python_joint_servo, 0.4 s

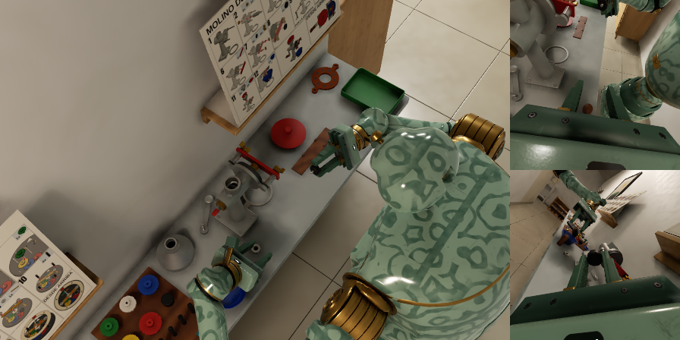R joints 6 37 -17 122 -74 54 -154, 385 -80 948, 20 98 9, 46 -17 87, 26. L joints 30 71 -29 126 -87 71 -77, 373 188 934, -1 -80 -60, -100 1 0, 42. Torso joints 270. Base. Camera -8 547 2315, 34 -34 -88, -79 -61 -7
right.servo_j([0.101, 0.646, -0.299, 2.133, -1.299, 0.941, -2.680])
right.gripper.move(0.026)
left.servo_j([0.523, 1.233, -0.501, 2.207, -1.518, 1.237, -1.337])
left.gripper.move(0.042)
torso.move(0.270)
base.move(0.000, 0.000, 0.000)

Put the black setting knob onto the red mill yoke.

right.servo_j([0.102, 0.646, -0.301, 2.134, -1.301, 0.940, -2.678])
right.gripper.move(0.001)
left.servo_j([0.520, 1.235, -0.500, 2.207, -1.516, 1.236, -1.340])
base.move(0.000, 0.011, 0.000)
